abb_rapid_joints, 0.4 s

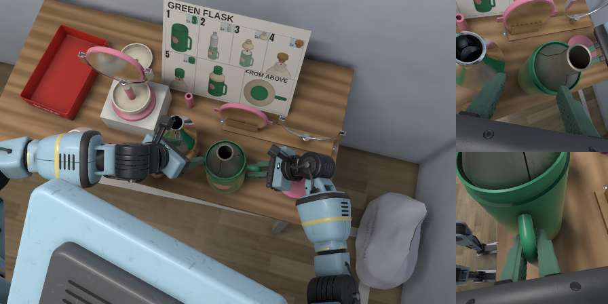R joints 50 22 -36 67 -98 79 -78, 515 -116 853, -6 72 -69, 100 8 0, 14. L joints 88 36 -88 114 -127 62 58, 483 54 997, 45 -37 -81, -47 -87 13, 66. Torso joints 503. Base. Camera 205 -124 2024, 28 7 -96, 25 -97 0
T_ROB_R: MoveAbsJ [49.8,21.8,-36.1,66.7,-97.8,79.0,-77.6], vmax, fine, tool0;
T_ROB_R: g_MoveTo 13.7;
T_ROB_L: MoveAbsJ [87.6,36.2,-88.0,113.9,-126.6,61.8,58.0], vmax, fine, tool0;
T_ROB_L: g_MoveTo 65.8;
Set_torso [502.9];
Set_base [0.0,0.0,0.0];

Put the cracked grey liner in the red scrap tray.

T_ROB_R: MoveAbsJ [49.9,21.9,-36.0,67.0,-97.7,79.2,-77.3], vmax, fine, tool0;
T_ROB_R: g_MoveTo 0.5;
T_ROB_L: MoveAbsJ [90.4,27.1,-89.9,111.7,-131.5,62.2,52.3], vmax, fine, tool0;
Set_torso [502.0];
Set_base [0.0,0.1,0.0];
